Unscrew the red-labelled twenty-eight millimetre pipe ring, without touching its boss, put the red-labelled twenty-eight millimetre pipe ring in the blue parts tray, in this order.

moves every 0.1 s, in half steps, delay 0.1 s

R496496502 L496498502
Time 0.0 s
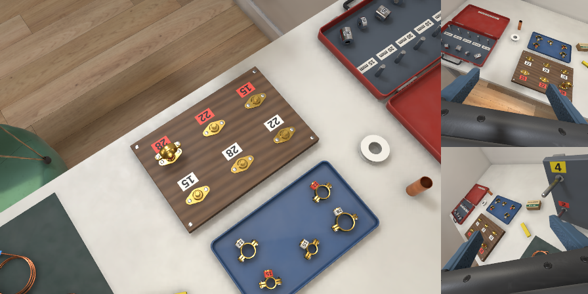C569 R435609236587549508491531405110e325664160 L498610384558563447431503428110e403658484

L492500486503500501500
L485506459507500506500
R498498501 L476516428522516500500
L469522407542538486500
L466524399556556478500
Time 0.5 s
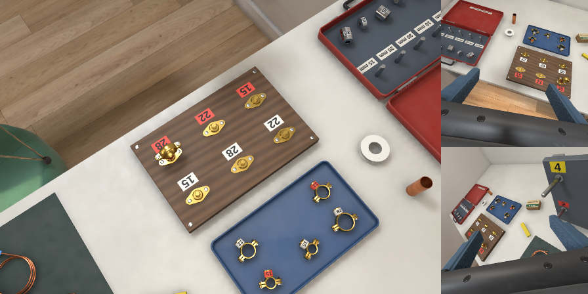C569 R435610236587549508491531405110e325664160 L493614370553569451423516438110e410655478

L464524400560564477500
L465526408557566480500
L468526414553566482500e548462445
L470526419551570482500e547462441
R497496503 L470526424550574485500e544462440
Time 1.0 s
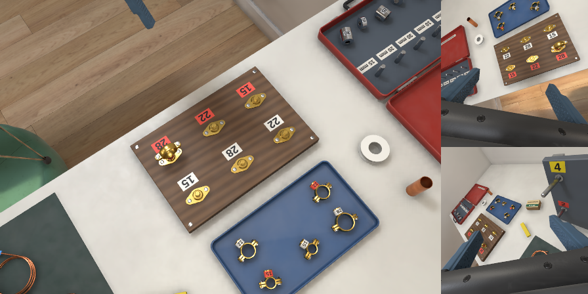C569 R435609236587549508491531405110e325664160 L486620348543582461412547500110e420644468

L473526431547574489500e540462442
L473528436545574489500e537464443
L474528439544578490500e534466442
L477526447541578494500
L479528455538580497500
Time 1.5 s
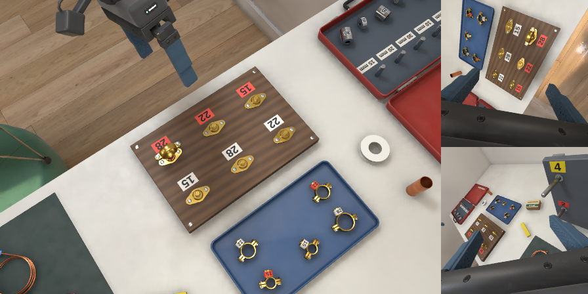C569 R435609236587549508491531405110e326664160 L479629329528593475448537577110e431632452

L479530457536582498500
L482528464532582499500e522466454
L481528467529584503500e520448461
L485528474528586505500e517454464
L485530480527586506500e516466461
